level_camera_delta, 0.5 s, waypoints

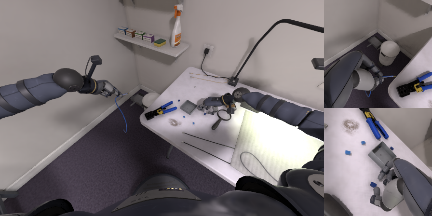R 281 564 409, 0 100 -1, -86 0 50, 10, tips 17 29 106, 18 65 108, 6 43 74, -10 40 66, -21 39 59. L -212 386 392, 60 79 8, 45 -25 -86, 0, tips 14 -41 124, 17 -53 126, 7 -45 62, -10 -43 56, -22 -42 51. Base. Head -6 52. Camera 1320, 0 78 62, 100 0 0

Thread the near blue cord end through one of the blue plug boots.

R499518500500499500499t500500500i500500500m500500500r500499500l500500500 L500499500500500500500t503489496i501511496m500500500r500500500l501501501 B500500500
